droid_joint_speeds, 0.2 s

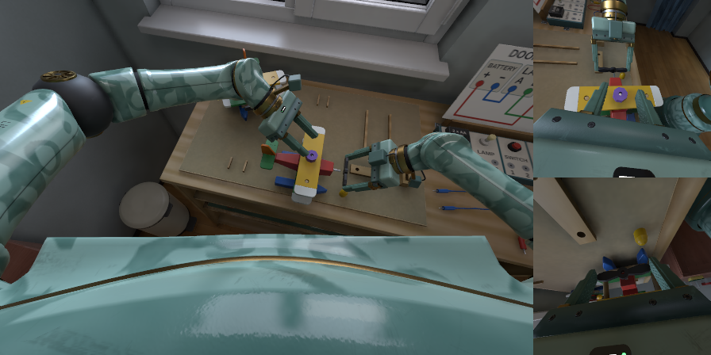R joints 8 55 -29 107 101 -66 -42, 366 -235 874, 14 63 -77, -98 22 0, 91. L joints 73 13 -95 74 -67 60 -97, 401 -104 970, -38 -73 -57, -89 46 0, 49. Torso joints 405. Base. Camera 104 0 1419, 41 0 -91, 0 -100 0

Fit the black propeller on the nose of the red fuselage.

[0.00, 0.00, 0.00, 0.00, 0.00, 0.00, 0.00, 0.27, -0.14, -0.11, -0.03, -0.15, -0.02, -0.06, -0.08, 0.55, 0.000, 0.000, 0.000, 0.00]
